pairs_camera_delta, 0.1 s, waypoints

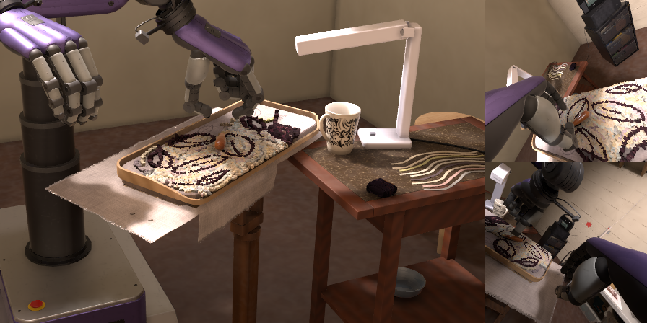R -351 -106 1610, 23 94 25, 79 -3 -62, 40, tips 26 49 218, 37 115 219, 7 115 219, -22 116 213, -48 119 191. L -48 -106 1767, -1 82 57, -100 -5 5, 24, tips 29 -46 195, 29 -118 198, 11 -76 129, -17 -71 115, -37 -69 103. Camera 781, 2 -90 -43

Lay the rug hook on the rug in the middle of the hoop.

R: position x=+0 y=-1 z=+1 rotation rx=+0.5 ry=+0.1 rz=+0.5 grip=+1 thumb thumb_x=+0 thumb_y=+0 thumb_z=+0 index index_x=+1 index_y=+0 index_z=+0 ring ring_x=+0 ring_y=-1 ring_z=+0 little little_x=+0 little_y=+0 little_z=+0 | L: position x=+0 y=-79 z=+26 rotation rx=+0.6 ry=+0.0 rz=+0.0 grip=+1 thumb thumb_x=+0 thumb_y=+0 thumb_z=+0 index index_x=+0 index_y=+1 index_z=-1 middle middle_x=+0 middle_y=-1 middle_z=-1 ring ring_x=+0 ring_y=+1 ring_z=+1 little little_x=+1 little_y=+0 little_z=+1
